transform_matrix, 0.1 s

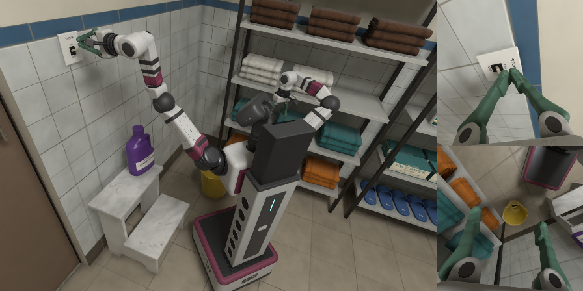R 270 -287 888, 0 0 -100, 0 100 0, 100. L 375 590 1238, 70 70 -14, 9 10 99, 0. Camera -589 557 1512, 68 -40 -61, -42 -90 12
right matrix: -1.000 -0.001 0.001 0.270 -0.001 1.000 0.001 -0.287 -0.001 0.001 -1.000 0.888; gripper: 0.100
left matrix: -0.708 0.094 0.700 0.375 0.707 0.103 0.700 0.590 -0.006 0.990 -0.139 1.238; gripper: 0.000

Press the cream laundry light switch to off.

right matrix: -1.000 0.000 0.000 0.271 0.000 1.000 0.001 -0.287 0.000 0.001 -1.000 0.888
left matrix: -0.708 0.091 0.700 0.390 0.706 0.099 0.701 0.605 -0.005 0.991 -0.135 1.234
